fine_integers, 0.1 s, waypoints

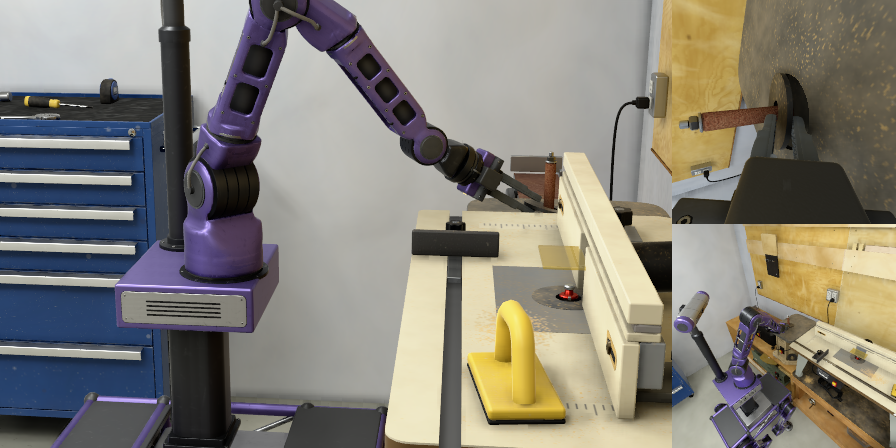R 556 104 984, 78 37 -51, -45 -23 -86, 16. Camera 423 -1796 1470, -11 96 -27, 99 11 0
55584,10357,98406,-18525,11446,-6721,1606

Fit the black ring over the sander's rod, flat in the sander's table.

55757,10337,98349,-19242,11874,-6339,1603
